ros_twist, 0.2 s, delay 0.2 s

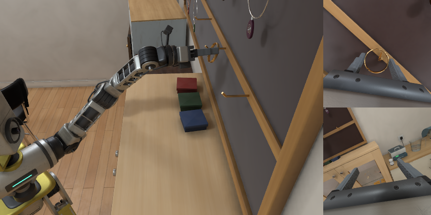R 383 -298 49, 77 63 -12, 61 -78 -17, 110. L 484 611 310, 56 83 -1, 73 -49 47, 67. Camera 940 -104 724, -55 57 -61, 73 69 -1

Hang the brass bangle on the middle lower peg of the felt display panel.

right_twist: {linear: {x: 0.000, y: 0.000, z: 0.000}, angular: {x: 0.00, y: 0.00, z: 0.00}}
right_gripper: {position: 0.110}
left_twist: {linear: {x: 0.000, y: 0.001, z: -0.013}, angular: {x: 0.00, y: 0.00, z: 0.00}}
left_gripper: {position: 0.063}
